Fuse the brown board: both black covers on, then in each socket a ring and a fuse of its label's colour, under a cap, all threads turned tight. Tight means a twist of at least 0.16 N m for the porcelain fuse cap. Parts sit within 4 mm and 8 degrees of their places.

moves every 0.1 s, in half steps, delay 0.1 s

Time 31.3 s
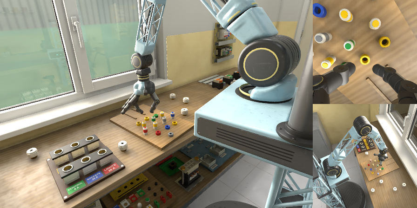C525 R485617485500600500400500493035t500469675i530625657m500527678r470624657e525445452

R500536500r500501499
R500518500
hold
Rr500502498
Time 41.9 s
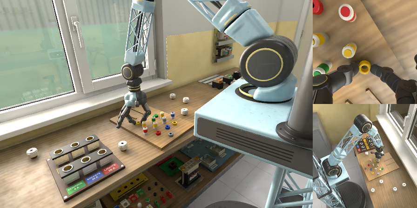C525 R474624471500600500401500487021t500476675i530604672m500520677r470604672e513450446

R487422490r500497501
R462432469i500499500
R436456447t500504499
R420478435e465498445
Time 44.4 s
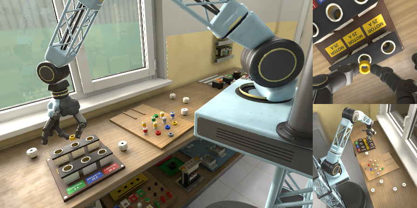C525 R409608418500600500401500489020t500477675i530600674m500520677r470600673e489456407

R500532502
R502534500
R502528500
R500518500
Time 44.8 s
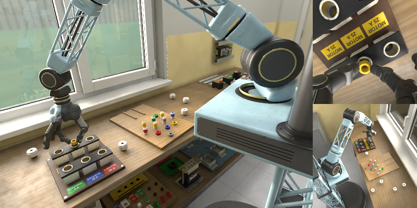C525 R409614418500600500401500489020t500477675i530600674m500520677r470600674e487460407

R500510500
hold
hold
Rt500502500m500497499
R500500500500498500500t500499500m500499500
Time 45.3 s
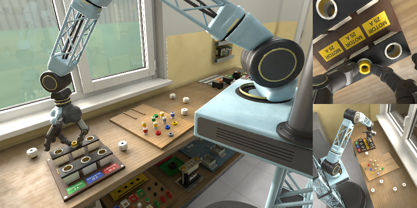C525 R409616418500600500401500489020t500477675i530600674m500520677r470600674e486461407

Rm500501500
Rt500499500
Rt500499500m500501500
Rt500498500m500501500
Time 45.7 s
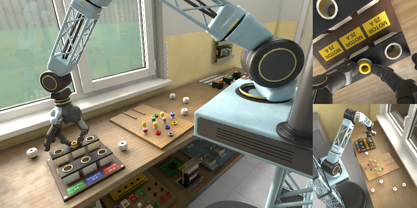C525 R409616418500600500401500489023t500476675i530600674m500522678r470600674e486461408

Rt500494500m500504500
R502498500t500494500
R506484503t500494500
R515470506500498500500t500497500i500506497r500506497
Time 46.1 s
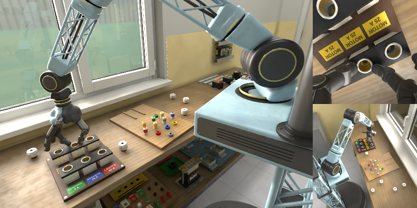C525 R409616418500600500401500489029t500472675i530600674m500525678r470600674e486461408

R545462514500496500500t500499500i500514492m500502500r500514492
R574466522500494500500i500518488r500516490
R595476529500492500500i500516489r500515490
R604488534500490498500i500512491r500512491
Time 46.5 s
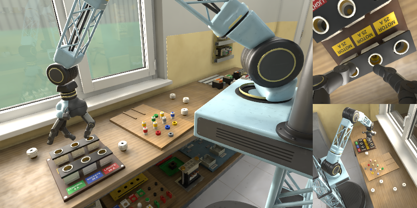C525 R417609421499600500401499486034t500469675i530612667m500527678r470611667e493453409

R606494534498488498500i500507494r500509493
R607498532498488498500i500503497
R606498534500488498500
R605500532500488498500i500503497
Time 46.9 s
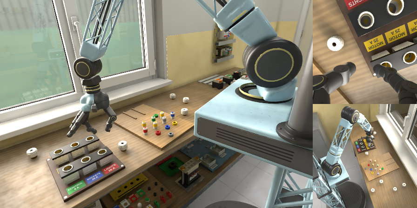C525 R440608428499600500403499478035t500469675i530621660m500527678r470623658e504443415

R605500532500490498500i500503497r500501499
R606500534500490498500
R604498534500488498500
R605500532500488498500i500503497
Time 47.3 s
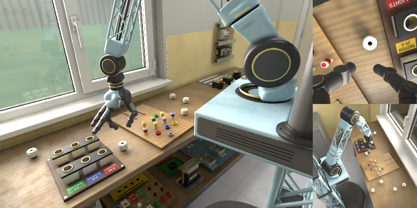C525 R462608435499600500405500469035t500469675i530620662m500527678r470624657e514436421

R605502532500490500500
R605504532500490500500i500503497
R601506532500492498500i500503497
R593512529500492498500i500503497
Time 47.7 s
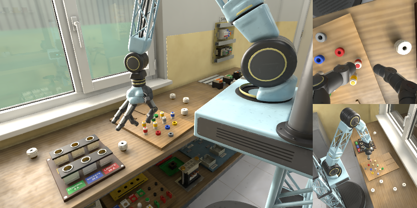C525 R485608442499600500408499461035t500469675i530618663m500527678r470625657e525431428

R568516521
R541520514500496498500i500505496
R517514506
hold
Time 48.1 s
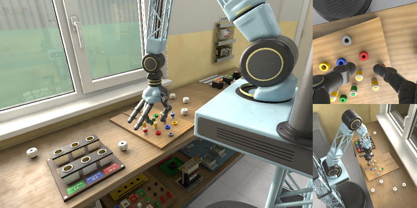C525 R500611447499600500410500457035t500469675i530616664m500527678r470625657e529431433

Ri500505496
Ri500505496
R498502500
R498512498
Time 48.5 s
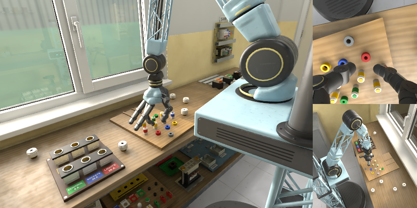C525 R501612447500600500410500457035t500469675i530622660m500527678r470625657e529432434

R498528498
R496548497
R498558500
R500550500
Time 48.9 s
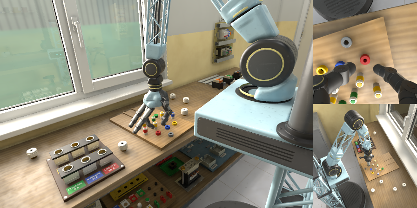C525 R500618447500600500410500457035t500469675i530625657m500527678r470625657e523436435

R500536500
R500518500
hold
R500500500m500501501
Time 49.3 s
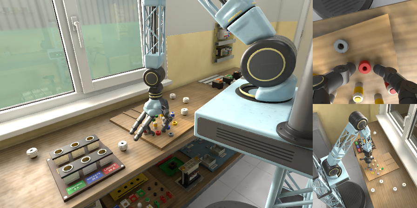C525 R500626446500600500410500457035t500469675i530625657m500527677r470625657e516443438

hold
Rt500501500i500499501m500497500r500499501
Rt500505499i500495504m500493498r500495505
R500502498500498500500t500506499i500493506m500491498r500493506
Ri500493506r500493506
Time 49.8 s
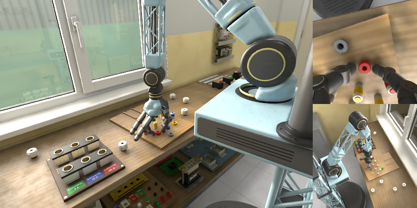C525 R500626446500600500410500457029t500471675i530622659m500523677r470622659e515443438

Rt500504499i500492506m500495499r500492506
Ri500492506m500497500r500492506
Rt500504500i500492506r500492506
Ri500492505r500492505
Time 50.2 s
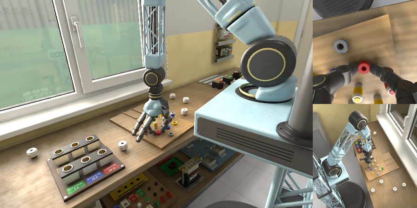C525 R500626446500600500410500456023t500474675i530613666m500520677r470613666e515443438

Ri500493504m500497499
Ri500496502m500496499
Rt500504499i500495503m500495499r500496502
R500498500i500495503r500495503
R500486500r500495503
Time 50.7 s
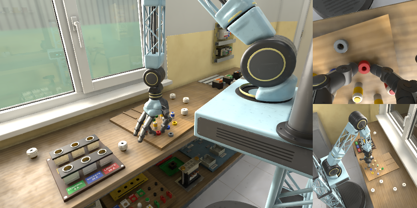C525 R500626446500600500410500456022t500475675i530605671m500520677r470606671e515443437

R500468500t500504499r500496502
R496440497
R487422490m500494498
R462430471
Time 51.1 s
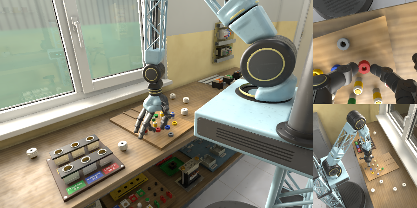C525 R500619446500600501410500456022t500475675i530601674m500520677r470600674e521437435

R436452451498500500500e507474446
R419476441e479494447
R413488438e466504453
R415496438
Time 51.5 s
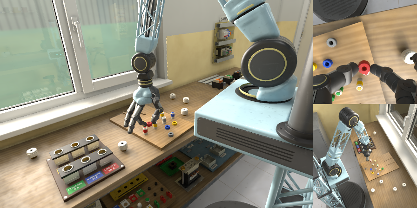C525 R488608437500600500410500456022t500475675i530601674m500520677r470600674e525430424

R416500436
R416502436
R416500436500502500500
R413500438
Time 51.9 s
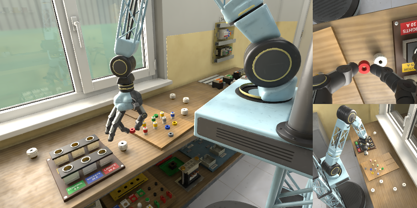C525 R469607424500600500410500456022t500475675i530601674m500520677r470600674e516433415

R415500438
R419500441
R427500446
R443500458
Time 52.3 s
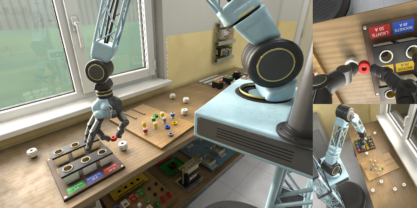C525 R451607411501600500410501457022t500475675i530601674m500520677r470600674e507438406

R461500473
R482498487
hold
R500500500
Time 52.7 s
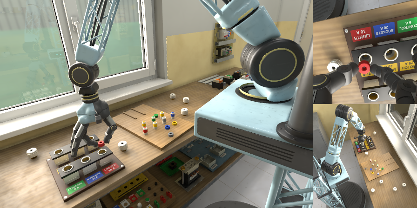C525 R442607404501600500410501457022t500475675i530601674m500520677r470600674e503441402

R502500500
R500502500
R500510500
R500520498
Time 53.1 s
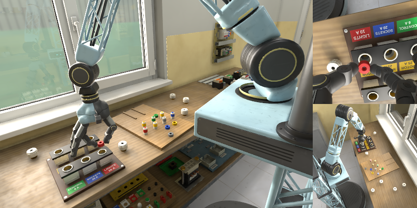C525 R442608404500600500410500457022t500475675i530601674m500520677r470600674e503441403

R498530498
R498534500
R500530500
R500520500
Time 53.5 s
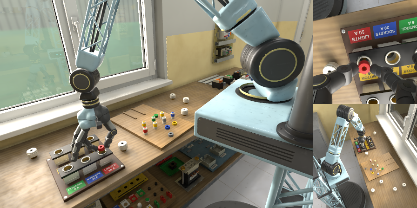C525 R442613403500600500410500457022t500475675i530601674m500520677r470600674e499444403

hold
hold
R502500500
R502500500
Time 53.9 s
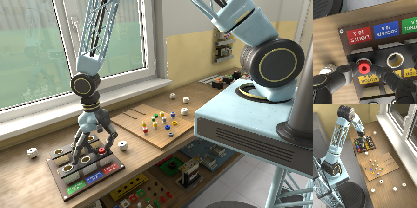C525 R442616403500600500410500457022t500475675i530601674m500520677r470600674e498446403

Rt500503500m500495499
Rt500501500m500498500
R500498500500498500500t500499500m500501500
hold
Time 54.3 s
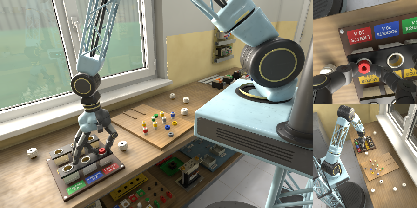C525 R442616403500600500410500457022t500475676i530601674m500520678r470600674e498446403

R500500500t500499500m500501500
Rt500498500i500503498m500503500r500503498
Rt500496500i500513492m500506500r500514492
Ri500516490m500506500r500516490
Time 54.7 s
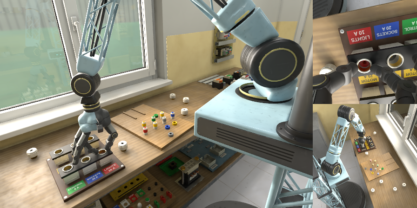C525 R442616403500600500410500456026t500473676i530602673m500522678r470601673e498446403

R502496502i500516489r500516489
R503484504i500512491r500512490
R508472513i500508493r500509493
R523466537i500505495r500506495
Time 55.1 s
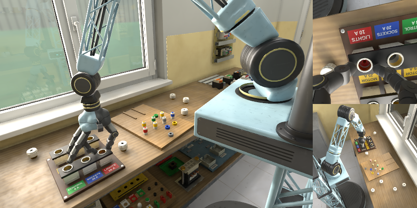C525 R442615404500600500410500456033t500470676i530619662m500527678r470618662e499445403

R540466564i500503497m500501500
R552476582500502500500
R555486588
R557496590500502500500
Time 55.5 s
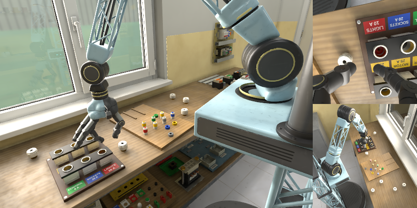C525 R450608416500600500410500457034t500470676i530624657m500528678r470624657e507439410

R558498593
R558500591500504500500
R558500591
R556500592500502498500
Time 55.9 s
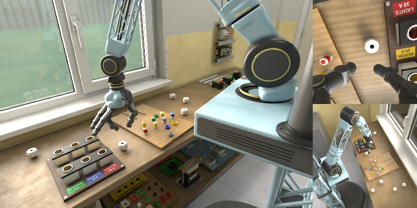C525 R462608435499600500409499458035t500470676i530625657m500528678r470624657e515436422

R558500593500502498500
R558500591500504500500
R557498590
R557498590
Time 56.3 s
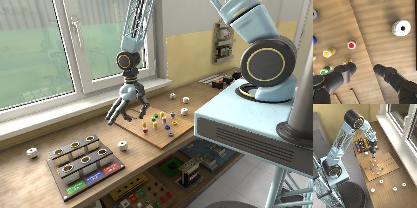C525 R474608455500600500408500460035t500470676i530625657m500528678r470624657e523436435

R557500590500502498500e535504543
R557504590
R557504590502504500500
R555508588
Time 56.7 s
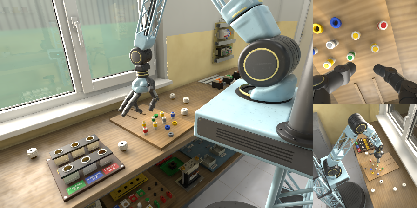C525 R487608474500600499408500461035t500470676i530625657m500528678r470624657e532436446

R550512579
R535520557
R522520533
R508512513
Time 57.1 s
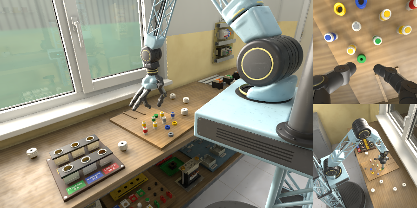C525 R497611491500600500407500462035t500470676i530625657m500528678r470624657e539439456

R503504504
hold
hold
R498514498
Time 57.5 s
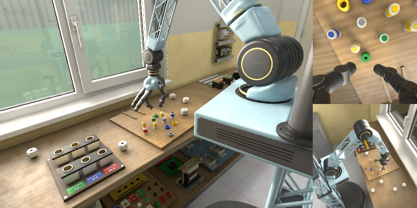C525 R498612492500600500407500462035t500470676i530625657m500528678r470624657e538441457

R496530497
R496548499
R500556500
R502550500
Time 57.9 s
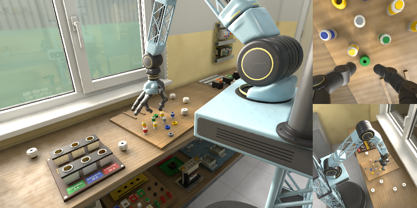C525 R498620492500600500407500462035t500470676i530625657m500528678r470624657e535444460

R500536500
R500518498500500500500
hold
R500504500
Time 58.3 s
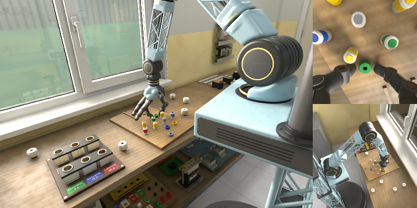C525 R498626492500600500407500463034t500470675i530625657m500528678r470624657e531450463

Rt500499501m500500501
Rt500500501
R498502500t500504501m500496501
R498502498500498500500m500496500
Rt500505500m500495500
Rt500506500m500494500
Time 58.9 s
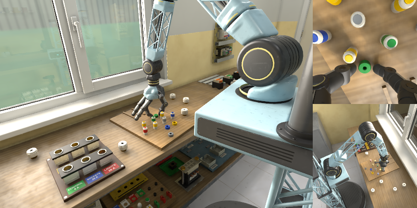C525 R498626492500600500407501462031t500471676i530625657m500526678r470624657e531450463

Rt500506500m500495500
Rt500506500m500495500
Rt500502499m500498499
Rt500505498i500497503m500494498r500497502
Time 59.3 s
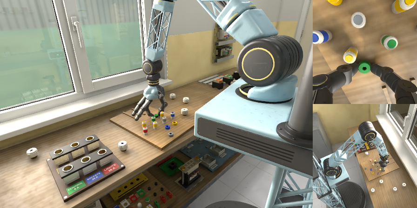C525 R498626492501600501408501462024t500475677i530625657m500521679r470624657e530450463

Rt500506498i500493506m500492497r500493506
Ri500493506r500492506
R498500500t500506498i500492506r500492506
R498486500i500492506r500492506
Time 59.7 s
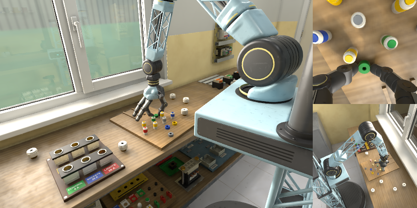C525 R498626492501600501408501462022t500475676i530618663m500520678r470616663e530450463

R498464500i500492506r500492505
R497434494i500492505r500492505
R488420482i500492505r500492505
R466432455i500493504
